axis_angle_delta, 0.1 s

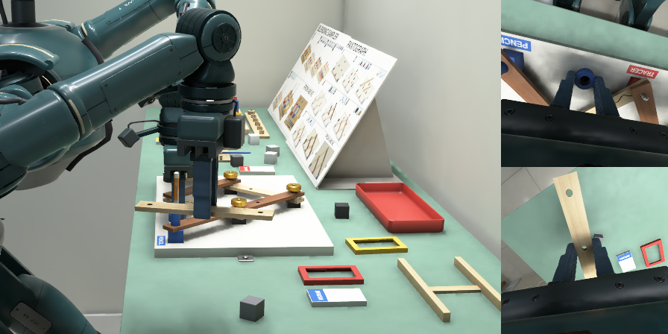R 307 -411 139, -1 -1 -100, 25 97 -1, 24. L 279 -48 16, 0 0 -100, 0 100 0, 29. Base. Camera 260 -1401 442, 10 96 -25, 100 -10 2

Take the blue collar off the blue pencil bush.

right position: 0.0 0.0 0.0; gripper: 1.9
left position: 0.0 0.0 0.0; gripper: 4.4
base: 0.0 0.0 0.0
